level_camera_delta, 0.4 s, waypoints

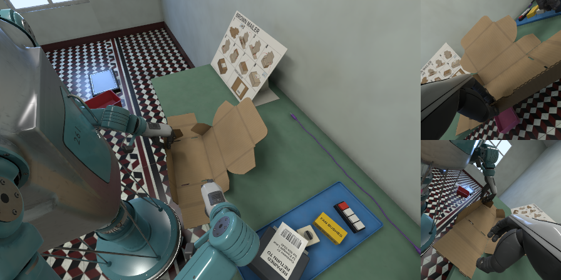R -11 566 200, -3 99 14, -23 -14 96, 49, tips 15 14 124, 21 79 125, 4 79 125. L -178 613 442, 5 100 3, -91 6 -42, 0, tips 14 -38 124, 20 -49 125, 4 -53 124. Base. Camera 1467, -2 79 61, 100 2 0

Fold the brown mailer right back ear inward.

R500500500500500500499t500500500i500500500m500500500 L501500498498489508500t505475489i499515494m500505498 B500500500
